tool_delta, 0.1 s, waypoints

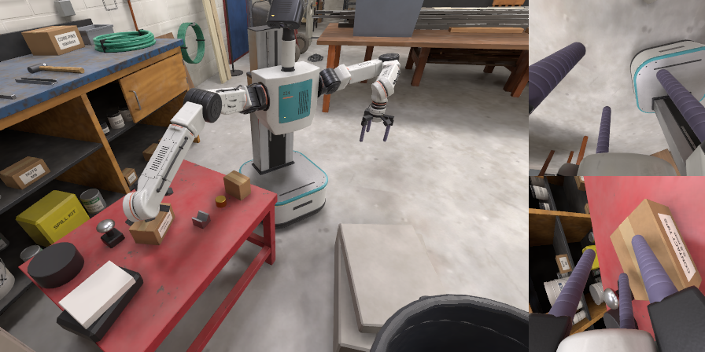R -469 682 729, -37 64 67, 91 38 14, 64. L 518 680 1194, 0 100 0, -89 0 -46, 116. Camera 804, -2 61 79, 100 4 0

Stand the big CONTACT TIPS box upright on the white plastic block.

R495503504 L500500508500500500500
